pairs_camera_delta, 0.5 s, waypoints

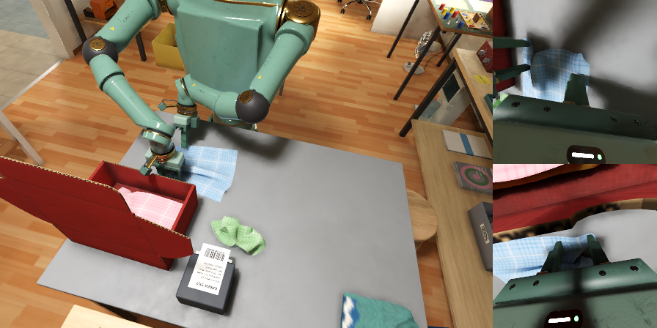R -260 43 927, -7 62 78, -97 -22 9, 46. L -229 -73 1004, -15 88 45, 19 -42 89, 0. Base. Camera 784, 6 -62 -79

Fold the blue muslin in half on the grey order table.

R: position x=-1 y=+2 z=+3 rotation rx=+0.0 ry=+0.0 rz=-0.1 grip=+1 | L: position x=-2 y=+10 z=+9 rotation rx=+0.0 ry=+0.0 rz=+0.1 | base forward=+0 left=+0 turn_left=+0.0
